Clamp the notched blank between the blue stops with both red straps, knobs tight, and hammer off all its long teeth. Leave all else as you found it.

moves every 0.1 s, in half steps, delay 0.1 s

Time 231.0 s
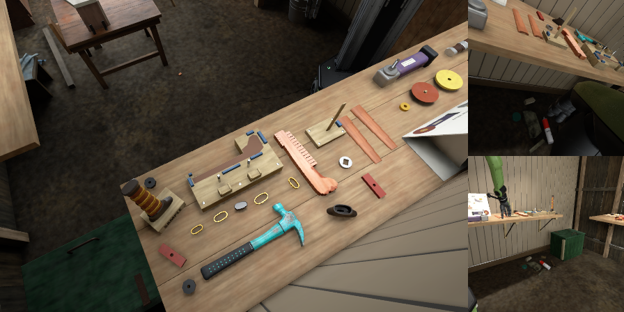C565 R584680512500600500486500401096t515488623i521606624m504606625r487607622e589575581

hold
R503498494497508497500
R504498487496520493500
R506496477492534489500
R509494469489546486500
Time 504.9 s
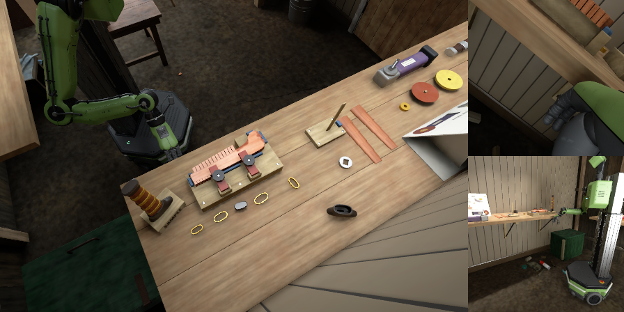C565 R441728362500599488550489414070t515504625i521589625m504589625r487590622e354684380

B488500483
B475501464
R492498500 B463502448
B457502440
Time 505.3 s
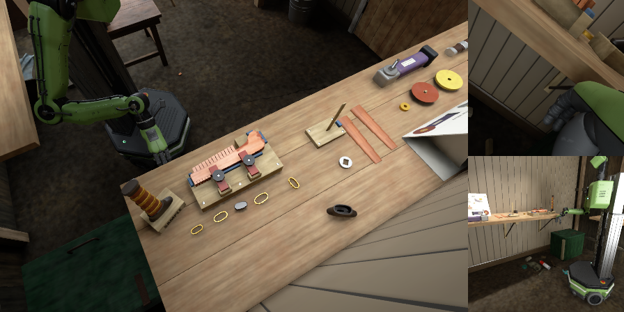C565 R421729357499599488542490410070t515504625i521589625m504589625r487590622e336684382

B458502443
B465502452
B478501468
R506500499
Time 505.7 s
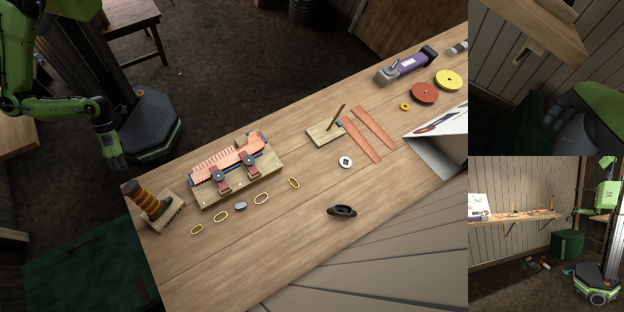C565 R387728353498599488529489405070t515504625i521589625m504589625r487590622e307683390

R508500498 B499500499
B499500500
B497500497
B496500494
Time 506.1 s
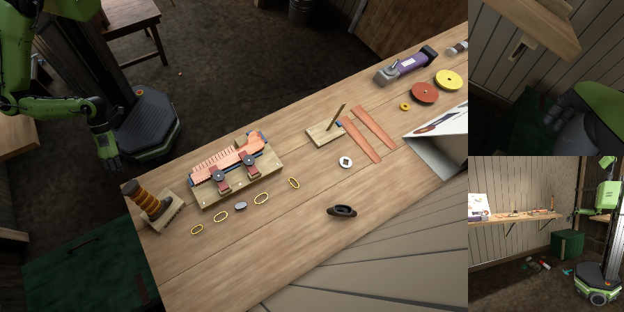C565 R387728353497599488529489405070t515504625i521589625m504589625r487590622e307684390

B495500492
B494500491
B493500490
B492500489
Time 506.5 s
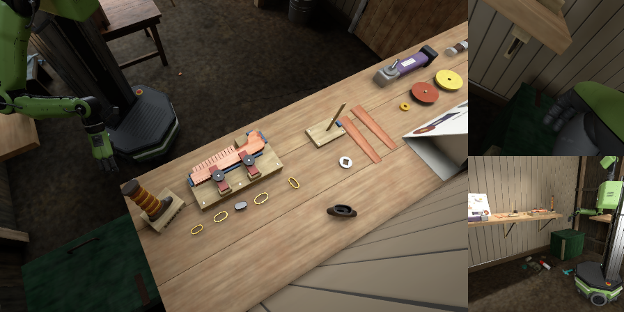C565 R382728352497599488526489404070t515504625i521589625m504589625r487590622e302684392

B492500488
B491500488
B491500487
B490500486
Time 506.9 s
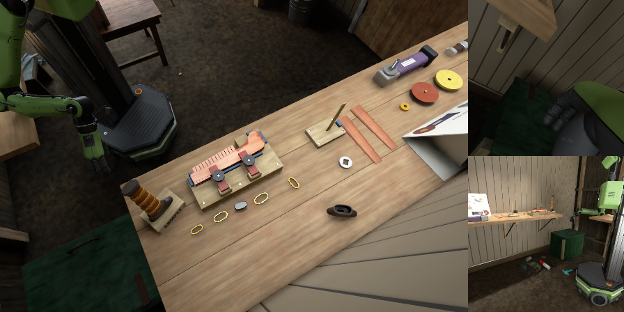C565 R374728352497599488523489403070t515504625i521589625m504589625r487590622e295684395

B489500485
B489500484
B489500484
B489500484
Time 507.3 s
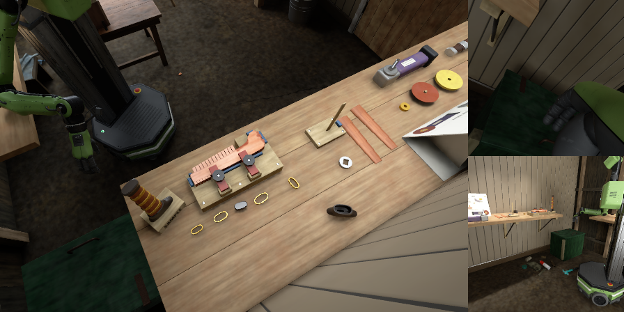C565 R364728352496599488519489402070t515504625i521589625m504589625r487590622e289684398

B489500485
B489500485
B489500485
B489500485
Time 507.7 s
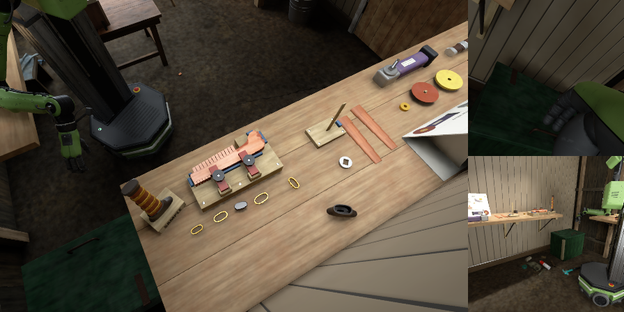C565 R353728353496599489514489402070t515504625i521589625m504589625r487590622e279684403

B490500486
B491500487
B491500488
B492500488
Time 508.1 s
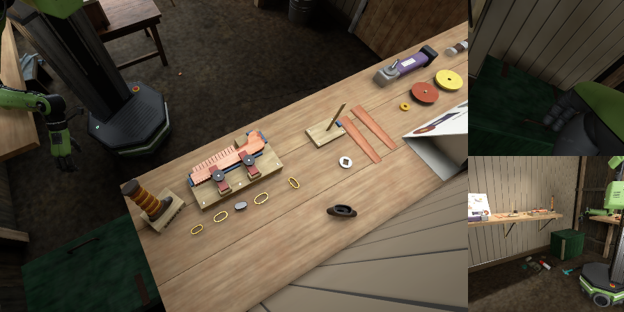C565 R344728354495599489510489401070t515504625i521589625m504589625r487590622e272684407

B493500489
B494500491
B494500493
B495500494
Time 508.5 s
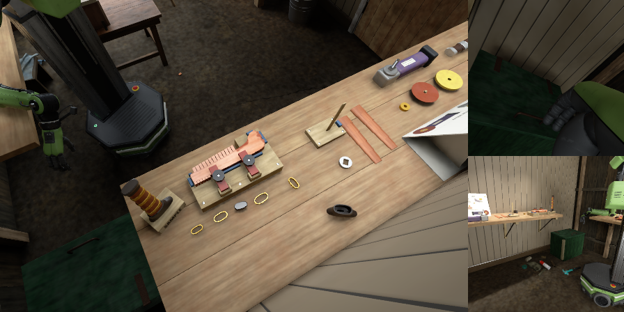C565 R338728355495599489508489401070t515504625i521589625m504589625r487590622e267684409

B496500495
B498500496
hold
B500500499
